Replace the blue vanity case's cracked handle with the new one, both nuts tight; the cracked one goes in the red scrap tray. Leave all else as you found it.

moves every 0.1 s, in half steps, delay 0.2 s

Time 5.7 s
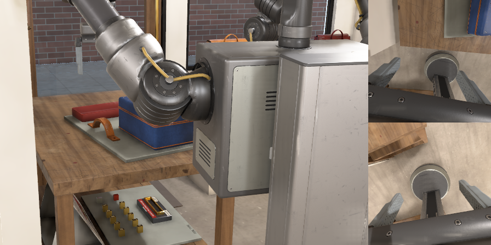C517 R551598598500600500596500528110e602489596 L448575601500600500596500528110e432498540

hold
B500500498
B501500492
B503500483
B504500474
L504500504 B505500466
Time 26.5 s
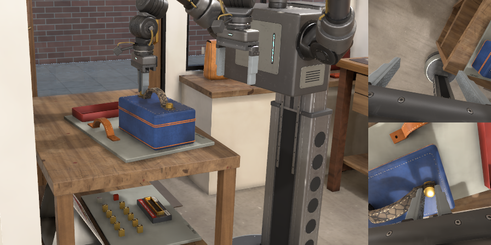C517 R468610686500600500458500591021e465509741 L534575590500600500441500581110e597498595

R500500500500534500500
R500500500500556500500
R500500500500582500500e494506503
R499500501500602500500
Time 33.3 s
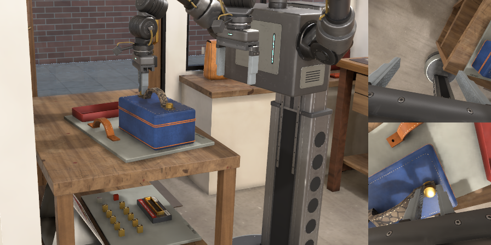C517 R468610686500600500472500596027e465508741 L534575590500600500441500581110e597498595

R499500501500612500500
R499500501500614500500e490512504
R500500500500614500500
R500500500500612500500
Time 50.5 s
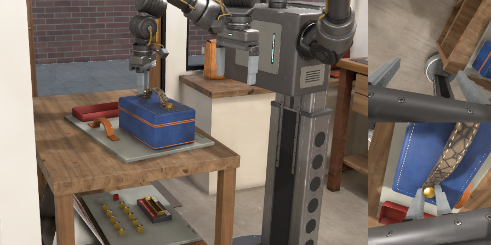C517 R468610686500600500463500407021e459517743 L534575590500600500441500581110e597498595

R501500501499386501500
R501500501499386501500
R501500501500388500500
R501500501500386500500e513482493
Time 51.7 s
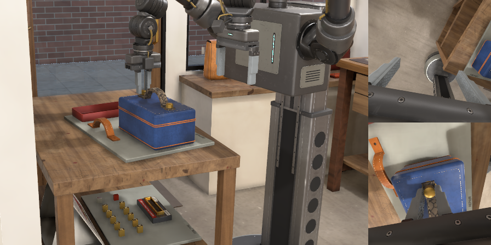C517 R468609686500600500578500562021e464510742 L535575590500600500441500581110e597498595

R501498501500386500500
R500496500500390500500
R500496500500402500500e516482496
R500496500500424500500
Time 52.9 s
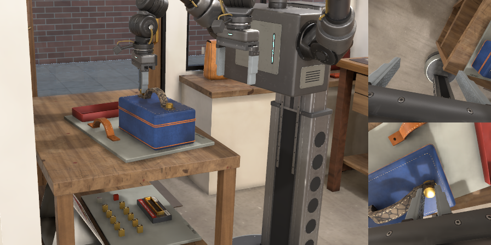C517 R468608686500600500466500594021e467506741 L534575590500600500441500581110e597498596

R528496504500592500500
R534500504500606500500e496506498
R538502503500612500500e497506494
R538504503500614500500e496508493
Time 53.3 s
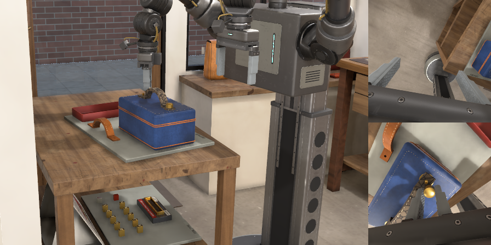C517 R472607686500600500512500599021e466507742 L534575590500600500441500581110e597498595

R531512501500610500500e493514493
R523520501499600499500e490520490
R513520502500574500500
R504518502500546500500
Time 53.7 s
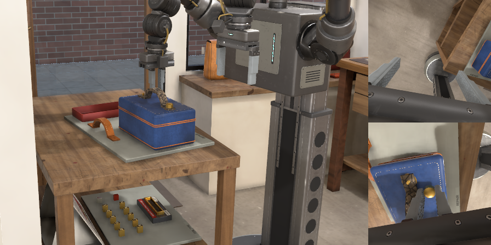C517 R479608687500600500581500559021e465509740 L535575590500600500441500581110e597498595

R501510501500520500500
R500502500500506500500
hold
hold
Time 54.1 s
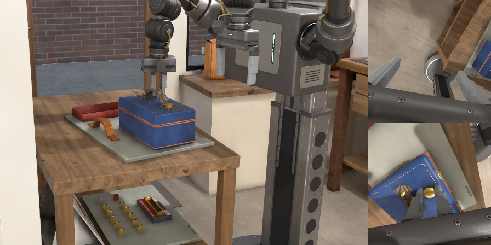C517 R481612687500600500597500524021e463512739 L534575590500600500441500581110e597498595

R500500500500500500510
hold
hold
hold
R500498500500504500500
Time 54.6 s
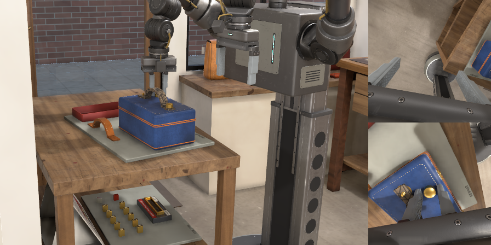C517 R481612687500600500597500524029e463512739 L534575590500600500441500581110e597498595

R500480500500518500500
R500460500500538500500
R502444496500562500500
R505438490500584500500
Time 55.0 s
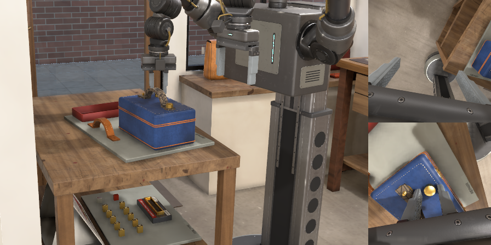C517 R481609687500600500599500514031e464511740 L534575590500600500441500581110e597498595

R508454479500596500500e517480495
R511474468500604500500e513492479
R511490462500608500500e510506466
R511496459500608500500e507512463
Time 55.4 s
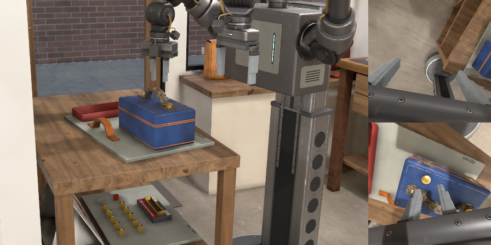C517 R482598684500600500588500453031e467506741 L535574590500600500441500581110e597498595

R511500459500608500500e507516461
R514500459500608500500e507516461
R514500459500606500500e507518461
R513500458500606500500e508518462
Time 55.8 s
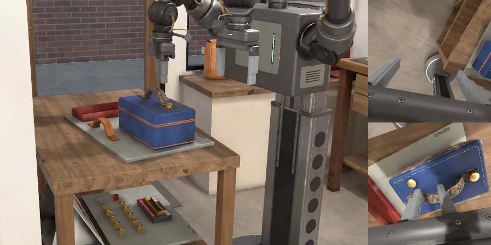C517 R484597675500600500527500404031e468508734 L534575590500600500441500581110e597498595

R513502458500608500500e517508462
R511502459500608500500e524500464
R513500461500608500500e518508464
R513500461500606500500e522504465
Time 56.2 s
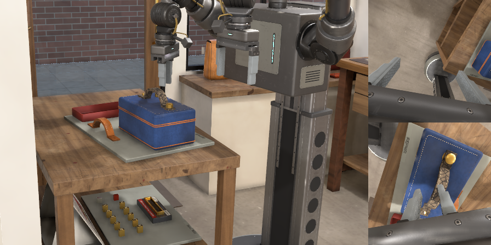C517 R487598667500600500459500409031e471512725 L534575590500600500441500581110e597498595

R513506461500606500500e521508464
R513510461499606501500e521510464
R512516464499600501500e518512467
R509518469500588500500e512520469
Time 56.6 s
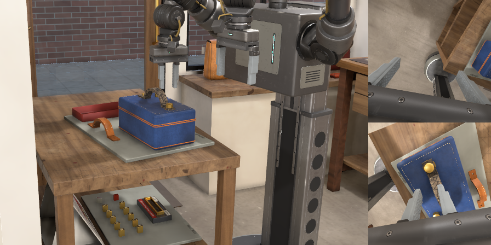C517 R490598659500600500406500465031e476513718 L534575590500600500441500581110e597498595

R506518478500566500500e505524476
R505516485500546500500
R502510493499524499500
hold
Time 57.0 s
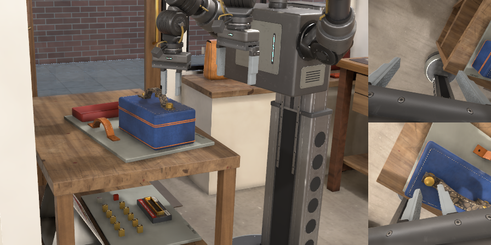C517 R492602651500600501405500532031e479517711 L535575590500600500441500581110e597498595

hold
hold
R497514497501500501496
R493530496
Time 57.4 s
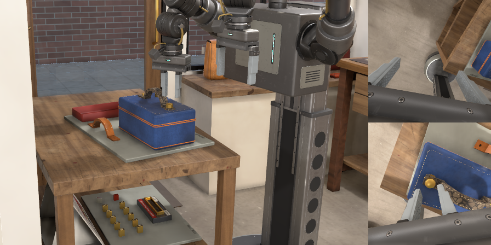C517 R492603651501600500408501538031e478518710 L534575590500600500441500581110e597498595

R494534497
R497526497
R500514500
R501504501
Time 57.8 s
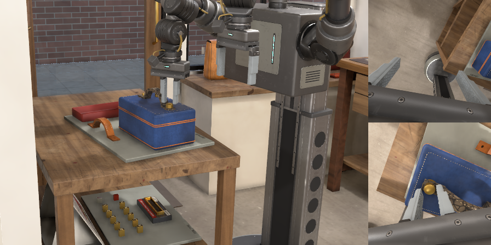C517 R491609650500600501408500538027e478521708 L534575590500600500441500581110e597498595

hold
hold
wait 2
R500500500499500501484
R500500500499498501500
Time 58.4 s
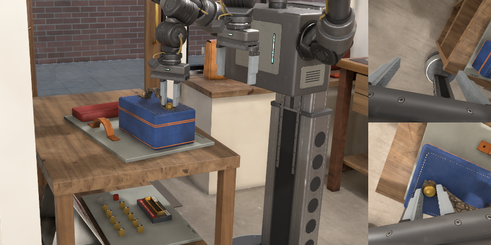C517 R491610650500600501408500538027e477523708 L534575590500600500441500581110e597498595

R500500500500494500500
R500500500500486500500
R500500500500466500500
R500500500500444500500
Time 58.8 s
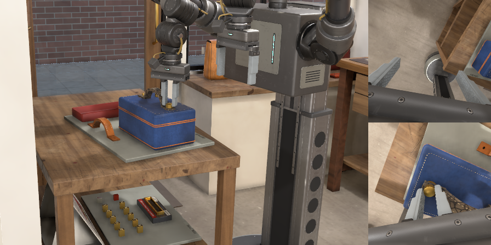C517 R491610650500600500407500537021e477523708 L534575590500600500441500581110e597498595

R501500501500418500500e513478502
R501500501500398500500
R501500501500388500500
R501500501501386501500e521474499
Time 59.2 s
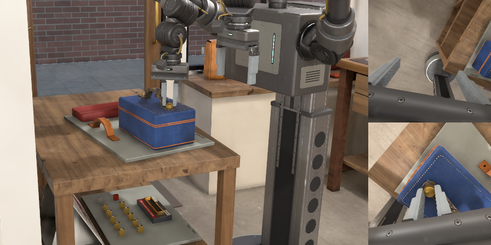C517 R491610650500600500400500498021e478520708 L534575590500600500441500581110e597498595

R501500501501386501500
R501500501501386501500
R501500501500386500500e523474498
R501500501500386500500
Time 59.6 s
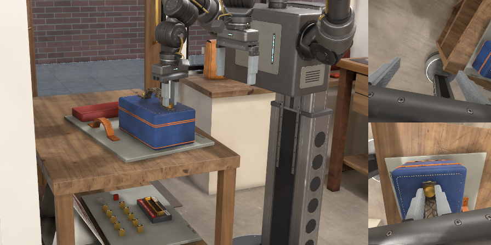C517 R491610650500600500434500425021e482515709 L534575590500600500441500581110e597498595

R501500501500386500500
R501498501500388500500e510492499
R501498501500388500500e500502500
R501498501500386500500e500500500
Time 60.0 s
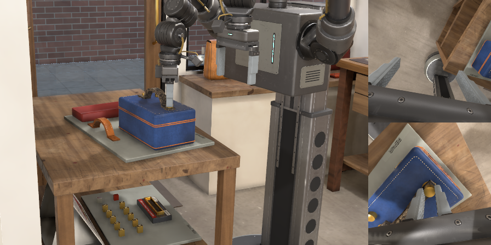C517 R491610650500600500513500401021e487510708 L534575590500600500441500581110e597498595

R501498501500386500500e501498499
R501500501500386500500e499502499
R501498501500388500500e501500499
R501498501500386500500e501500499
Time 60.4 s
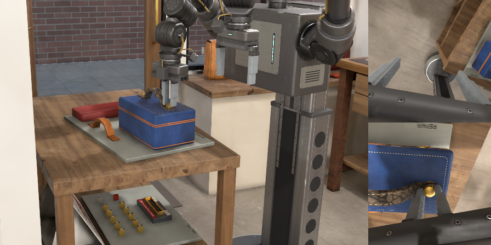C517 R491610650500600500582500443021e487510708 L534575590500600500441500581110e597498595

R501498501500386500500e497502500
R501498501500386500500e499502501
R501498501500388500500e500500500
R501500501500386500500e500500500
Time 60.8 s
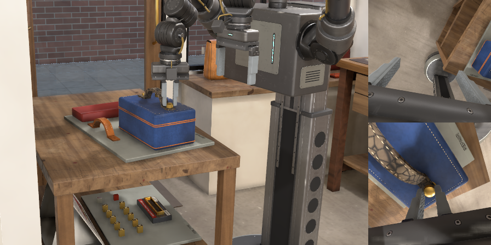C517 R491610650500600500597500524021e487510708 L534575590500600500441500581110e597498595

R501498501500386500500e501498499
R501498501500386500500e500500500
R501498501500386500500
R501498501500388500500
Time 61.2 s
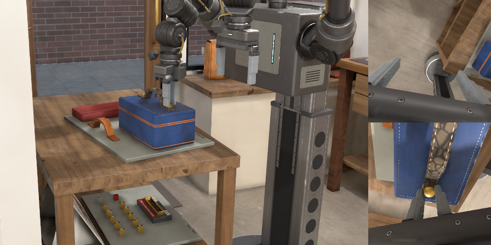C517 R491610650500600500548500588021e487510708 L534575590500600500441500581110e597498595

R501498501500402500500
R501500501500422500500
R501500501500454500500
hold
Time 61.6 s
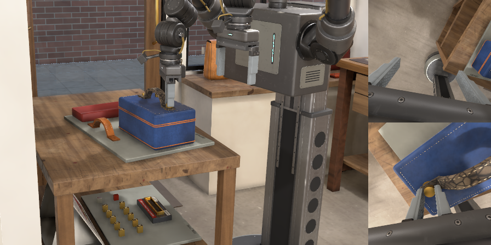C517 R491610650500600500478500598021e490508708 L534575590500600500441500581110e597498595

R501500501500498500500
hold
R501500501500502500510
R501500501500506500506
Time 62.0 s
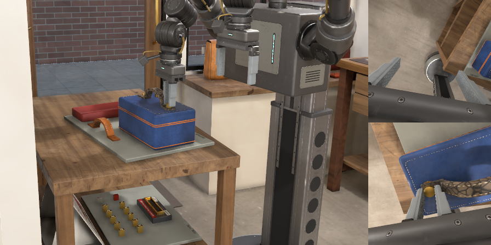C517 R491610650500600500451500587021e491507708 L534575590500600500441500581110e597498595

R500500500500514500500
R500498500500534500500
R499500501500556500500
R497500500500582500500
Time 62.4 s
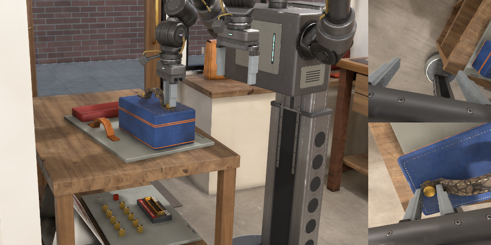C517 R491610650500600500455500590027e491507708 L535575590500600500441500581110e597498595

R500500500500602500500
R500500500500610500500
R500500500500614500500
R500502500500614500500
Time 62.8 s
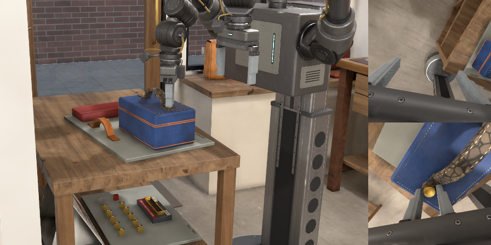C517 R491610650500600500521500598027e487510708 L534575590500600500441500581110e597498595

R500502500500614500500
R500500500500614500500
R501500501500612500500
R501500501500612500500e486518500
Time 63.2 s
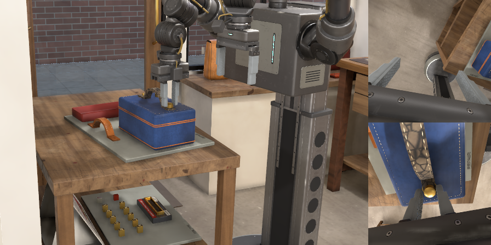C517 R491610650500600500587500549027e482516708 L534575590500600500441500581110e597498595

R500498500500614500500
R500500500500614500500
R500500500500614500500e490518498
R500500500501612501500e500506497
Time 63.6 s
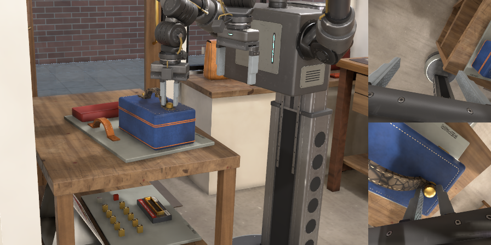C517 R491610650500600500598500478027e478520708 L534575590500600500441500581110e597498595

R501500501501612501500e501502499
R501500501500612500500e500500500
R500500500500614500500e499502501
R500500500500614500500e500500500
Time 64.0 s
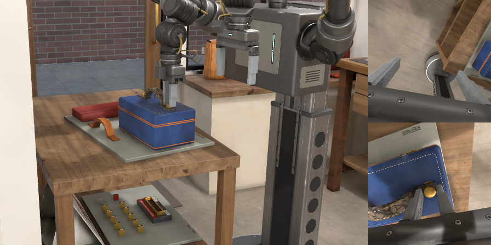C517 R491610650500600500539500408027e477523708 L534575590500600500441500581110e597498595

R500500500500614500500e503496500
R500500500500614500500e500500500
R501500501500614500500e500500500
R501500501500614500500e499500501
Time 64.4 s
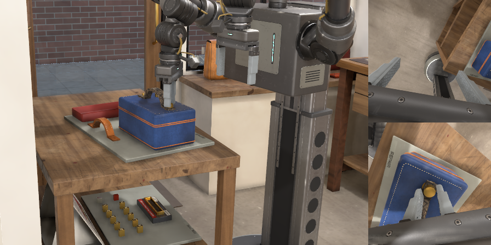C517 R491610650500600500458500409027e477522708 L534575590500600500441500581110e597498595

R500498500500610500500e503496500
R500500500500598500500e500498503
R500500500500580500500
R500500500500544500500
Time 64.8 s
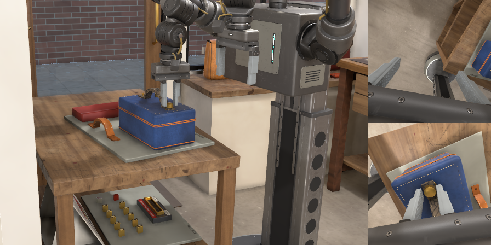C517 R491610650500600500408500460027e477522708 L534575590500600500441500581110e597498595

R500500500500516500500
hold
hold
R500500500500494500487
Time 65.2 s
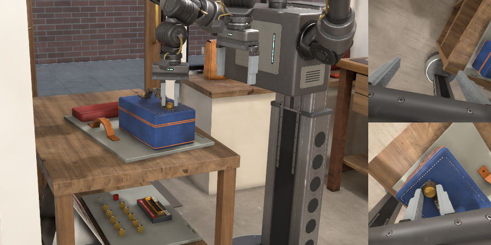C517 R491610650500600500400500498027e477523708 L534575590500600500441500581110e597498595

R499500501500484500500
R499498501500466500500
R500498500500446500500
R500498500500420500500e513478502
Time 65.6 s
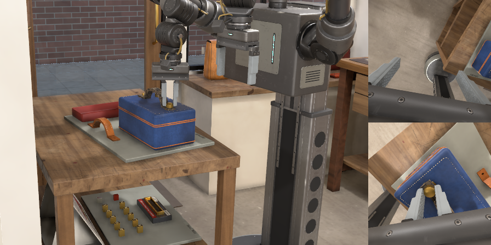C517 R491610650500600500401500489021e477523708 L534575590500600500441500581110e597498595

R500498500500398500492
R501498501500386500500
R501498501500386500500
R501498501500388500500e521472499
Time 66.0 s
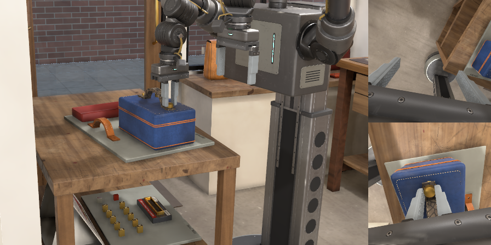C517 R491610650500600500420500440021e479520708 L534575590500600500441500581110e597498595

R501498501500388500500
R501498501500386500500
R501498501500386500500
R501498501500384500500e527474497
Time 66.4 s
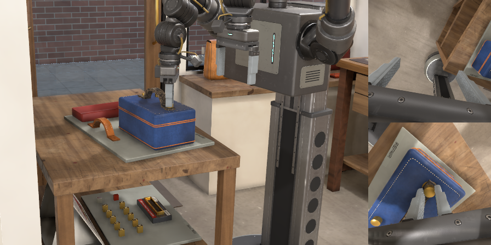C517 R491610650500600500491500400021e483514708 L534575590500600500441500581110e597498595

R501498501500386500500e517484498
R501498501499386501500
R501498501500388500500e503498500
R501498501500386500500e497504500
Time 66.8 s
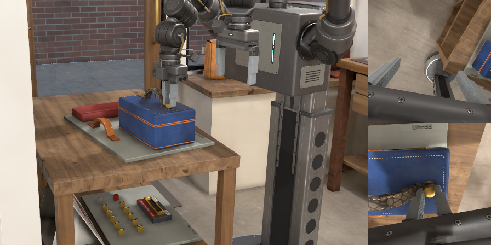C517 R491610650500600500576500435021e487510708 L534575590500600500441500581110e597498595

R501498501500386500500e496504501
R501498501500386500500e499500501
R501498501500386500500e500500500
R501498501500386500500e500498500
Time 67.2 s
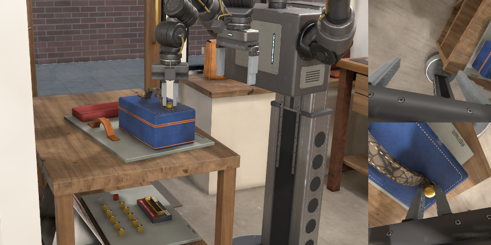C517 R491610650500600500599500513021e487510708 L534575590500600500441500581110e597498595

R501498501500386500500e499500501
R501498501500386500500e500500500
R501498501500386500500e503498500
R501498501500388500500e500500500
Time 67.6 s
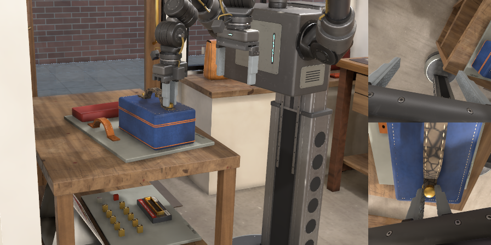C517 R491610650500600500565500576021e487510708 L534575590500600500441500581110e597498595

R501498501500390500500
R501498501500402500500
R501498501500422500500
R501498501500454500500
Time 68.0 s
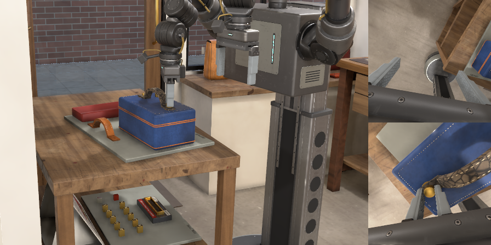C517 R491610650500600500478500598021e488510708 L534575590500600500441500581110e597498595

hold
hold
R501498501500500500500
R501498501500500500510
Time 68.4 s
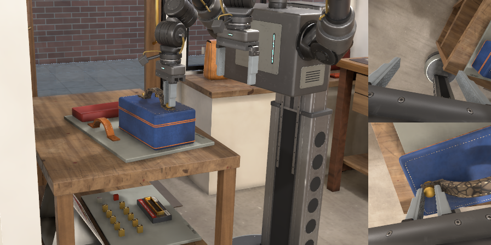C517 R491610650500600500452500588021e490508708 L534575590500600500441500581110e597498595

R501498501500506500506
R500498500500514500500
R499500501500532500500
R499502501500556500500
R500502500500582500500
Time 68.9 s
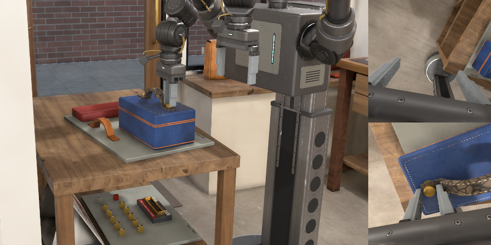C517 R491609650500600500454500589027e490508708 L534575590500600500441500581110e597498595

R500500500500602500500
R500500500500610500500
R500502500500612500500
R500500500500612500500
